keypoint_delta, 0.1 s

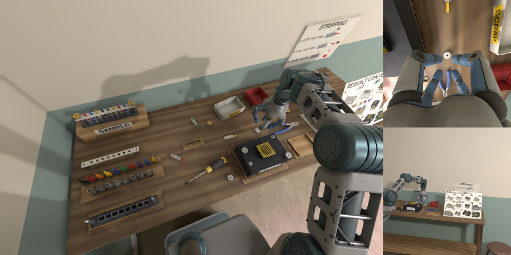R 343 609 408, 0 100 1, 52 -1 85, 36, tips 0 -28 157, 28 0 157, 0 28 157, -27 0 157. Base. Head 70 58. Camera 696, 0 85 53, 100 0 0

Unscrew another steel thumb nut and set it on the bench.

R491459490493499509506500488t500500500i500500500m500500500r499500500 B500500500 E500500
